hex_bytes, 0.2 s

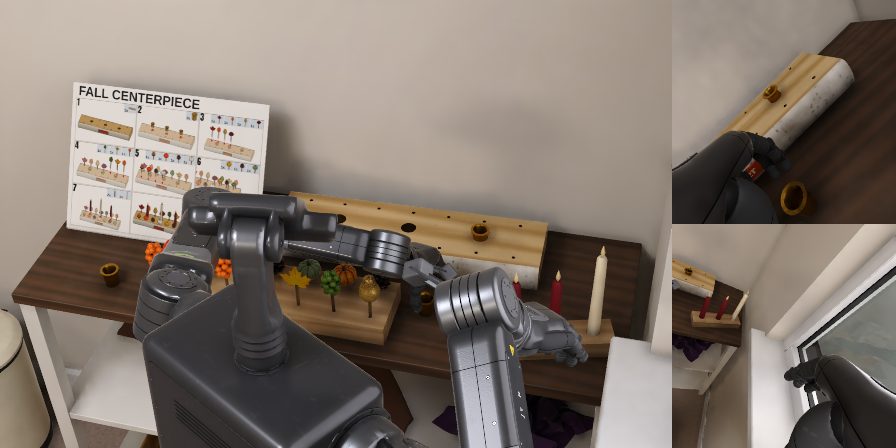R 162 987 907, 0 100 0, 72 0 69, 96, tips 15 -12 123, 21 106 124, 4 106 125, -13 107 122, -28 104 102. L 82 1394 1491, 4 100 7, -45 8 -89, 53, tips 15 -13 124, 24 -80 125, 7 -80 125, -10 -40 66, -22 -39 59. Base. Camera 1446, -4 63 77, 100 6 0

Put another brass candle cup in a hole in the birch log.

8008008008008008000008008008008008008008008008008008008008008008007FE7FC8298008008008638027C480080083A800800836801800800800800800800800800800
